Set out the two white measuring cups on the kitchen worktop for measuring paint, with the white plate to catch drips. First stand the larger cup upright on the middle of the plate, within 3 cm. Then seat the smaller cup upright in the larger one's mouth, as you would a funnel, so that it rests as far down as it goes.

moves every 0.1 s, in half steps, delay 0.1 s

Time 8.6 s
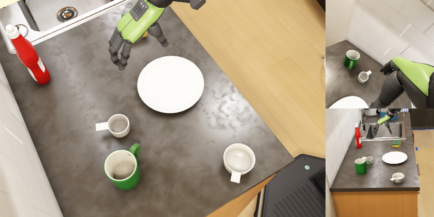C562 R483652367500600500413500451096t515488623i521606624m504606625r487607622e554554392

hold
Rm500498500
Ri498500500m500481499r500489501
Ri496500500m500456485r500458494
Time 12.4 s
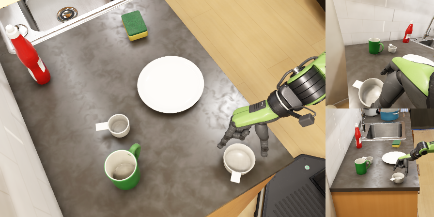C562 R541695322489588454403500524066t515490623i516598626m506544574r490541566e629646384

R497530483
R499518494500498500500
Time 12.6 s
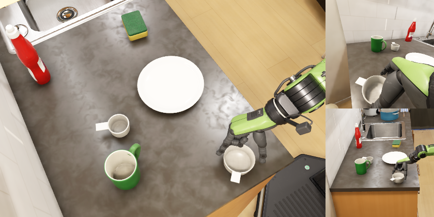C562 R540699319490588454403500523066t515490623i516598626m506544574r490541566e630648379

R499506498
hold
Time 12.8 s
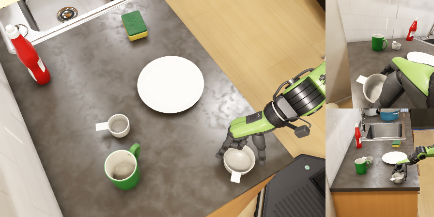C562 R540701319490588454403500522066t515490623i516598626m506544574r490541566e630649377

Rt500502501i500503499
Rt500513501i500495499
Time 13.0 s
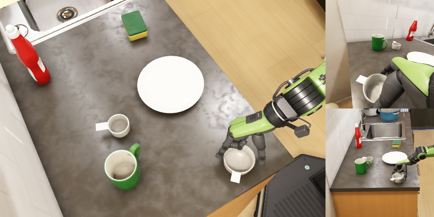C562 R540701319490588454402500522066t515490623i516598626m506544574r490541566e630649377

Rt500515501i499492499
hold
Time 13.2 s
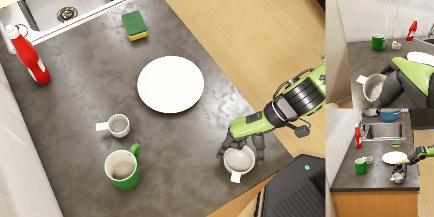C562 R540701318490588454403500522057t515498625i516595626m506544574r490541566e630649377

Rt500510499i500490499
Rt500501500i501497501
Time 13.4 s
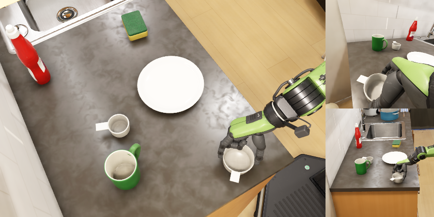C562 R540701318490588454403500522050t515503624i515592625m506544574r490541566e630649377

Rt500505501i501493502m500500497r500500498
Rt500507501i500492501r500500497
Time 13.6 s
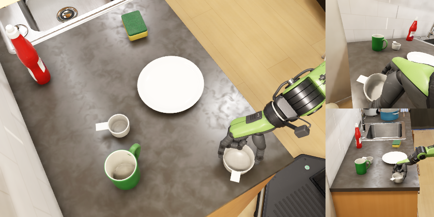C562 R540701319490588454403500522050t515503624i515591625m506544574r490541566e630649377

Rt500509500i500491500m500500497
Rm500500497r500500497
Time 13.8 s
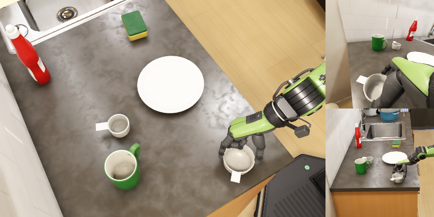C562 R540701318490588454403500522049t515503625i515590626m506544572r490541563e630649377

Rt501509500m500500497r500500497
Rm500500497
Rm500500497r500501497
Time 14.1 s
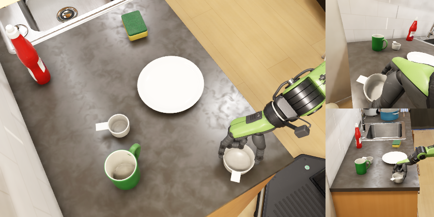C562 R540701319490588454403500522049t515503624i515590625m506544569r490541561e630649377

hold
R499490503m501500497r500501497
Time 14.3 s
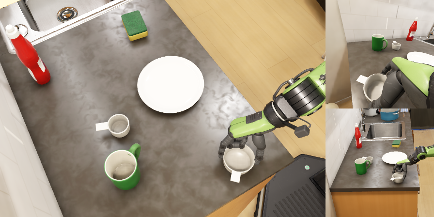C562 R540701318490588454403500522049t515503624i515590625m506544567r490541559e630649377

R497476506500504500500
R484464523500508500500t500509501m500500497r500501498
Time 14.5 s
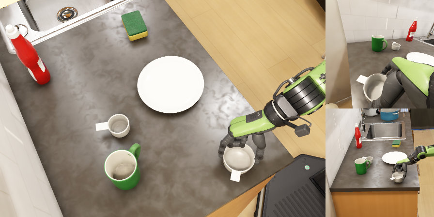C562 R540699319489588454403500523049t515503624i515590625m506544566r490542558e630649378

R469456546500516500500
R456460565500522500500
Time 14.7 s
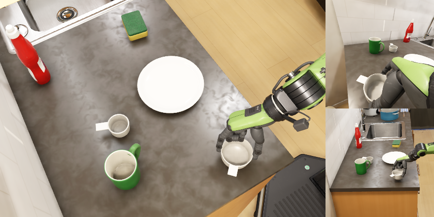C562 R537695322488588455404500527049t515503624i515590625m506544564r490542556e628647381

R447470577500526500500m500501499
R443478581500528500500
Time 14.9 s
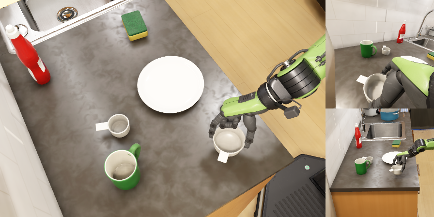C562 R532691330484588456406500535049t515503625i515590625m506544563r490543556e623644388

R441484582500530500500
R441490582502532499500
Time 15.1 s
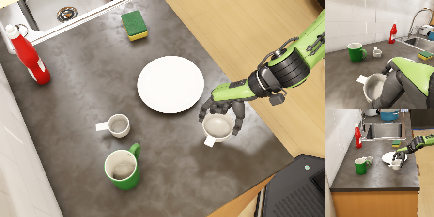C562 R526689339479588457411501545049t515503625i515590625m506545563r490543556e617639395

R443492581502534499500
R446496578500536500500
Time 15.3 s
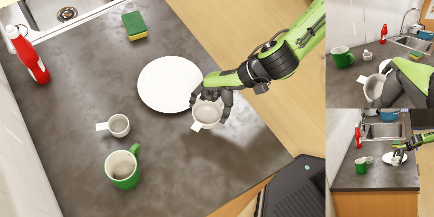C562 R520688348474588461417501556049t515503625i515590625m506545563r490543556e611635399

R447498572500534500500
R450502569503534501500
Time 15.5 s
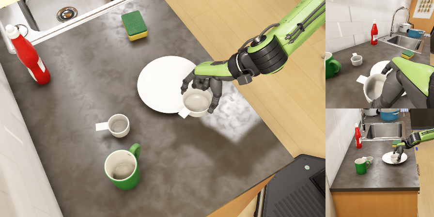C562 R514688357469588464426501567049t515503625i515591625m506545563r490543556e607632401

R453504567500536500500
R453508567500534500500
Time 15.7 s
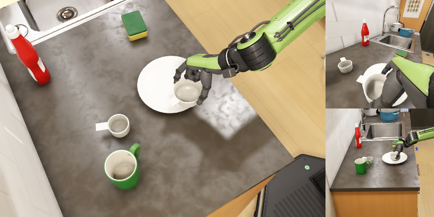C562 R508689364465588469435501576049t515503625i515591625m506545563r490543556e604632400

R453512567503530501500
R461516557502524499500
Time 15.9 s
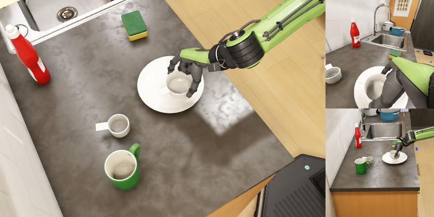C562 R503690372461588474445501584049t515503625i515591625m506545563r490543556e600632399

R473516541500514500500
R485510522
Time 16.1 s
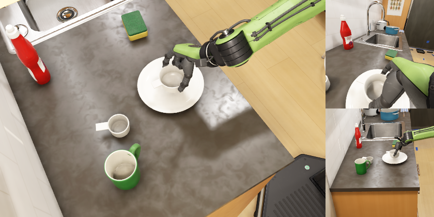C562 R499693377459588477452501588049t515503625i515591625m506545563r490543556e597633397

R496502509
hold
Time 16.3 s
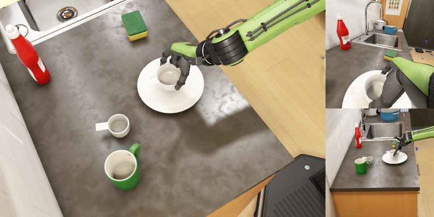C562 R498694379459588477453501588049t515503625i515591625m506545563r490543556e596633396

hold
R500500500
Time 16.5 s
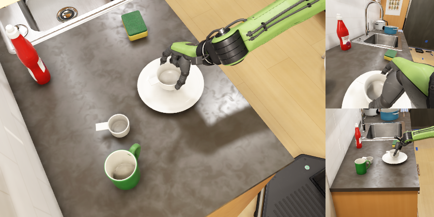C562 R498693379459588477453500588049t515503625i515591625m506545563r490543556e596633396

R500506500500496500500
R500514500500492500500
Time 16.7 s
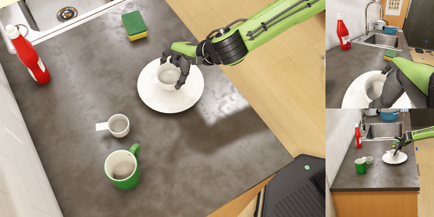C562 R498694379459588477452500588049t515503625i515591625m506545563r490543556e596633396

R501520502500490500500
R501522502500490500500
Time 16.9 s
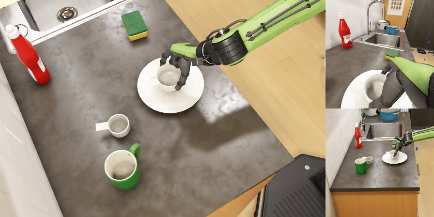C562 R498696379460588476449500586049t515503625i515591625m506545563r490543556e596633396

R500518500500492500500
R499512498500494500500t500506500i501493500
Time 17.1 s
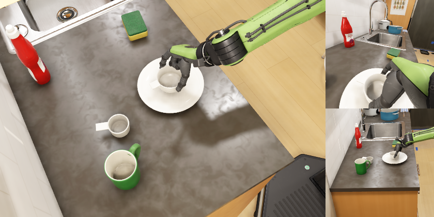C562 R498698380461588475446500584049t515503625i515591625m506545563r490543556e597634396

R500506500t500502500i500498500
Rt500499500i500501500
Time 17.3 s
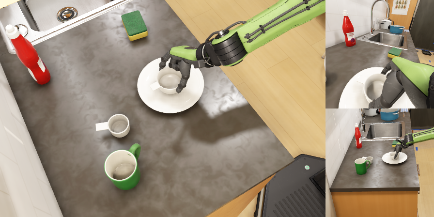C562 R498699379461588474445500583050t515503625i515591625m506545563r490543556e597634395

R500500500t500498500i500502500
Rt500497500i500503500
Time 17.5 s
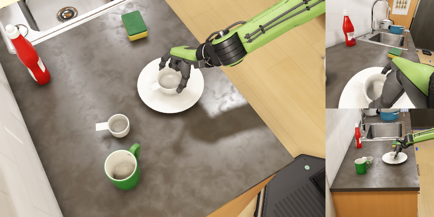C562 R498699379461588474444500583051t515502625i515592625m506545563r490543556e597634395

Rt500496500i500504500
Rt500491500i500508500m500499505r500498504
Ri500508500m500499506r500499505
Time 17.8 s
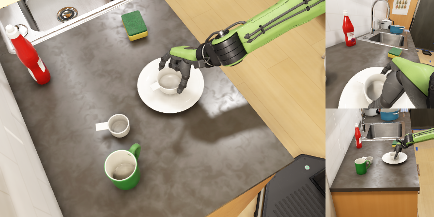C562 R498699379461588474444500583055t515499625i515594625m506545563r490543556e597634395

Rm500500506r500499505
Rm500500506r500499506
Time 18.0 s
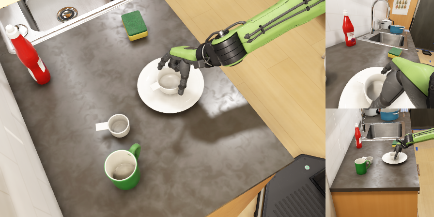C562 R498699379461588474445500583065t515493624i515601625m506544567r490541559e597634395

Rm500500505
Rm500500504
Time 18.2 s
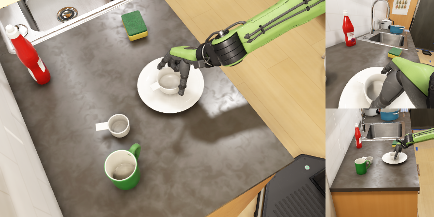C562 R498699379461588474445500583065t515492624i515601625m506544570r490541562e597634395

Rm500500502r500500502
Rr500500501
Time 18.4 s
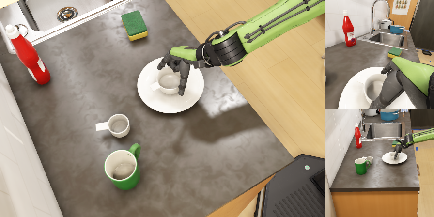C562 R498699379461588474445500583065t515492624i515601625m506544574r490540566e597634395

hold
R502498499
R502488499500504500500
R503476501500510500500
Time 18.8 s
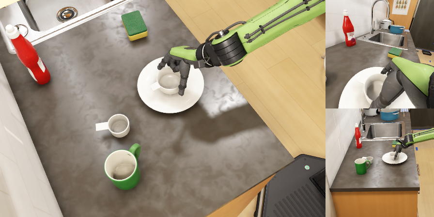C562 R498699379461588474445500583065t515492624i515601625m506544574r490540566e597634395

R501456497501510502500
R492446491501508506500t500504500i500497500
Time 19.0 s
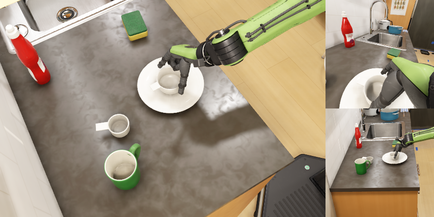C562 R498697380460588475448500585065t515492624i515601625m506544574r490540566e597633396

R466468473497500506500t500509500i500492500
R439498454494490506500t500509502i500493502m500500499r500500499
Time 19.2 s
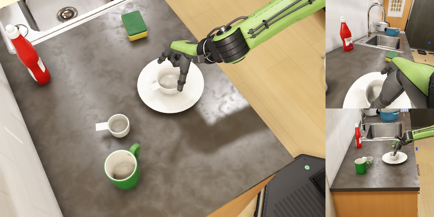C562 R497690379457587477450499587064t515493624i515599626m506544574r490540566e596631398

R428516444493486504500t500501500i500503499m500500501r501500500
R428518440494486501500t500502500i500501499r500500501
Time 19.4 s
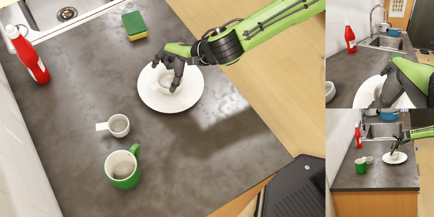C562 R491690374456586473447500585054t515499625i515593627m506544574r490540566e593634392

R431502436497488502500t500499499i500497499m500500501r500500501
R435482436499488503500t500501499i500497498
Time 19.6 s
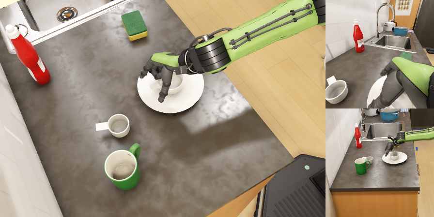C562 R483692367457585469443501582054t515499625i515594627m506544574r490540566e588638384

R440474440501486502500i500499499
R446476446501488502500t500518500i500490501m500500498r500500498
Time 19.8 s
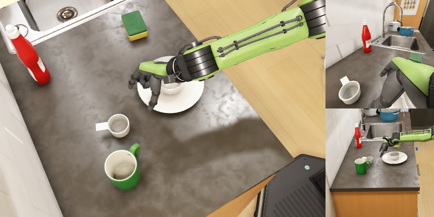C562 R475691360458584467439501579052t515500625i515591627m506544575r490540566e582639376

R460490459501490502500t500502500i500500499m500500499r500500499
R475504473502492499500t500509501i500491500m500500499r500500499
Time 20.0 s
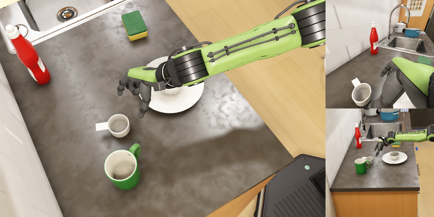C562 R469688354459584465435501576048t515504625i515590626m506544574r490540566e577638370

R489504488t500493500i500506499m500500501r500500501
hold
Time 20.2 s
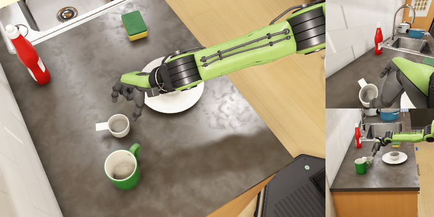C562 R466689350461585464433500574043t515507625i515587626m506544573r490540565e574638366

Rt500494499i500506499
hold
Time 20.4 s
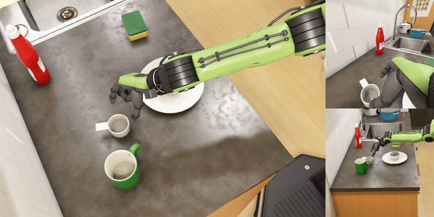C562 R466689350461585464433500574046t515505625i515589626m506544574r490540566e573637366

R499504498
R494514494500496500500
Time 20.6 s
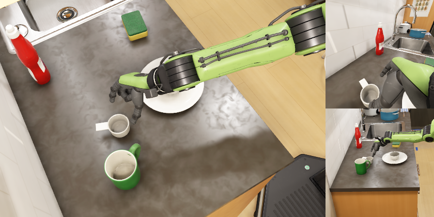C562 R466688350461585464433500574049t515503624i515591625m506544574r490540566e573638366

R489526488500494500500
R484536484500492500500
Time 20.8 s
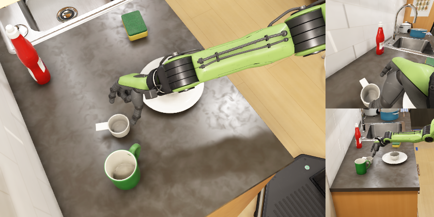C562 R465690349461585464432500573050t515503624i515591625m506544574r490540566e573637365

R480540482501490502500
R484532484500492500500
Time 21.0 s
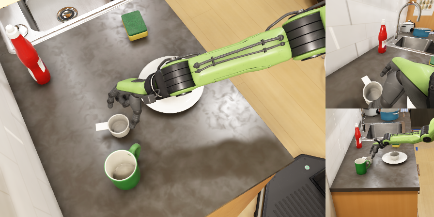C562 R464694348463585463430500571050t515503624i515591625m506544574r490540566e570637361

R491522492500496500500
hold
